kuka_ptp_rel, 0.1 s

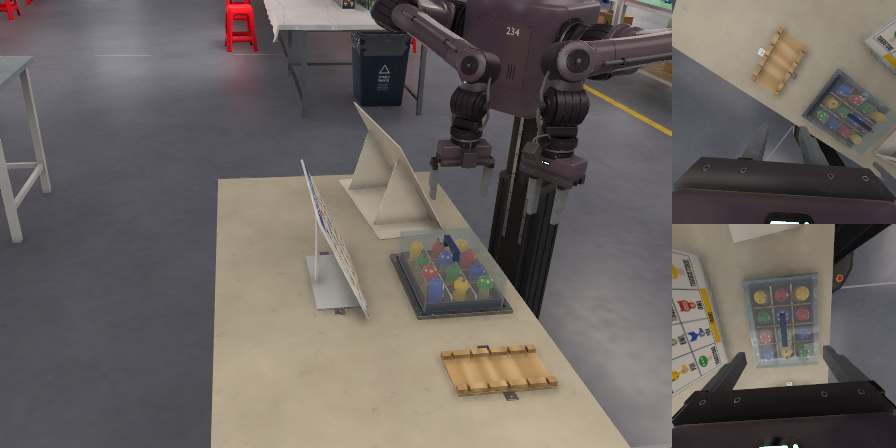R joints 104 -11 -107 86 -71 15 128, 385 130 245, 0 0 -100, -86 50 0, 110. L joints 135 66 -136 105 -82 15 -58, 443 384 313, 0 1 -100, -2 -100 -1, 43. Torso joints 843. Base. Camera 1451 977 840, -57 -68 -46, -78 63 3

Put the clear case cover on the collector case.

END
